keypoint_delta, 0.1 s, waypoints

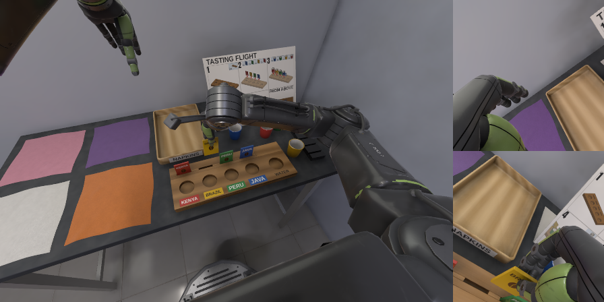R -50 394 371, 0 100 0, -29 0 96, 0, tips 15 40 124, 24 55 125, 6 55 125, -10 43 56, -22 42 50. L -224 180 443, 0 100 0, 31 0 -95, 96, tips 15 12 123, 21 -106 124, 4 -106 125, -13 -107 122, -28 -104 102. Base. Head -18 50. Camera 552, 0 77 64, 100 0 0

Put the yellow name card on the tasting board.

R480520491499500498501500498t502517493i498492497m499491496r500500500l501499500 L500500500500500500500500500 B500500500 E499500
